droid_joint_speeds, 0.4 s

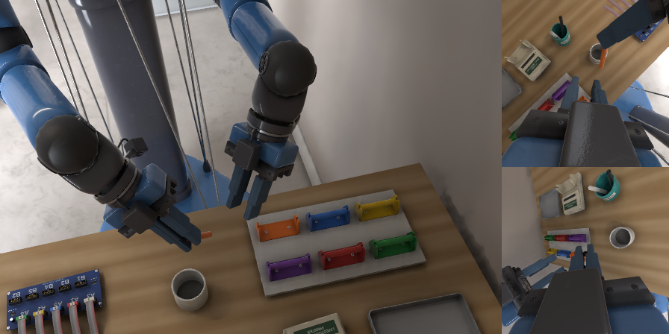R joints -14 -4 110 24 -73 23, 491 -23 178, 42 50 -76, -2 -83 -56, 9. L joints -8 -4 115 23 -86 -54, 470 74 180, 33 -44 -83, -88 -46 -11, 26. Torso joints 832. Camera 849 -59 833, -55 21 -81, 37 93 -1

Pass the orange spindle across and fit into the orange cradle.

[-0.01, 0.00, 0.00, 0.00, 0.00, 0.01, 1.00, -0.20, 0.04, -0.16, 0.17, 0.16, 0.36, 0.73, 0.000]
